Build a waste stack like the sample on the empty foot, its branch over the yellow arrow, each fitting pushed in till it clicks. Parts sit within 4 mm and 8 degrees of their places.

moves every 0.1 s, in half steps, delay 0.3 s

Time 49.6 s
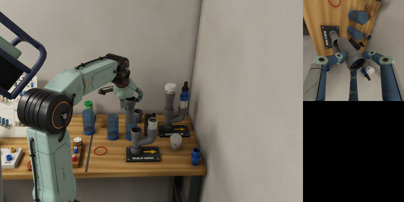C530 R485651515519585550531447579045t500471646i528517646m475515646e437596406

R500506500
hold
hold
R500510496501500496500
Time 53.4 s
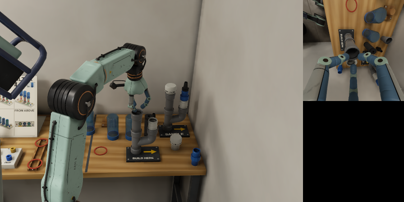C530 R490656515507599515542484589024t500480646i517510646m482510646e448600429

R502508504491500505500t500500501i499500500m500499500
R500510502491500505500t500498501
R500508500492500503500i505503503
R500510500494500503500
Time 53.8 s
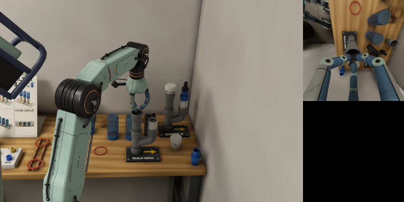C530 R490657515503600506542493590014t500485645i513507645m487508645e451603434

R500514500
R500520500
R500526500
R500532500m499501501
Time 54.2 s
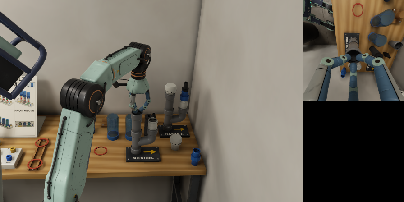C530 R490659515500600500542500591017t500483646i514508647m486508646e453604438

R500538500t500497502
R500540500t500495503i506504503m494504504
R502538500t500493504i508505504m491506505
R502534502t500490504i511506505m488507506
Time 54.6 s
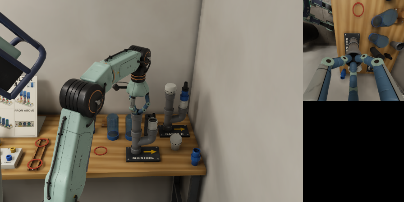C530 R490662515500600501542499591008t500487644i510506644m490505644e453604438

Rt500488505i512507506m486508507
Rt500487505i514508506m484509507
R502532502t500480505i520512506m477513507
R502520502t500464504i534520505m463521506
R502504502t500456503i541524504m456526504
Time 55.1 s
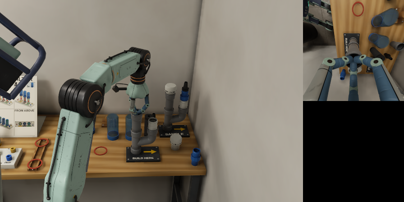C530 R490663515500600502542498591002t500490644i508504643m494504642e452604437

R500476500t500453503i545527504m451529504
R502458498498502498500t500456503i544527502m453529502
R514456496503512494500t500489501i514509500m482511500
R527462493508522487500t500514501i489494500m512494500
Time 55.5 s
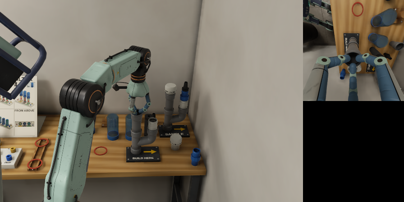C530 R490661516500600501542499591030t500476643i520511643m481510643e452604438

R551488486510526485500t500520501i481489501m521488501
R570514481512528484500i485491500m518489500
R582530480512530484500t500507500i492495500
R584534479512528482500
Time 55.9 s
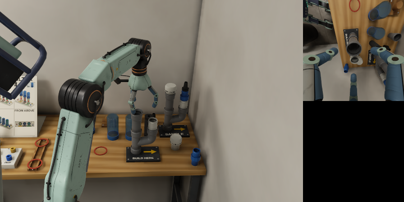C530 R495653514507600504552493585085t500453647i544526647m454527647e452604436

R584538479512526482500t500501500m502499500
R586540477512528482500
R586542477512528482500
R588546479514528482500
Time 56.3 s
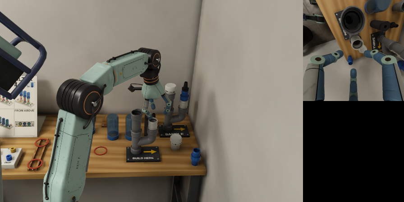C530 R513660510520597510567479571059t500463647i533519647m467519646e452602433

R588550479514528482500
R584550479512528482500
R576554480514528482500
R570560481514526482500
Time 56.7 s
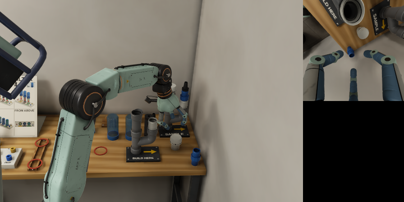C530 R532669506534593514577464553058t500463647i532519647m468518646e454602432

R557558485512522484500
R537554491511518489500
R520544496509514491500
R508532497505508493500
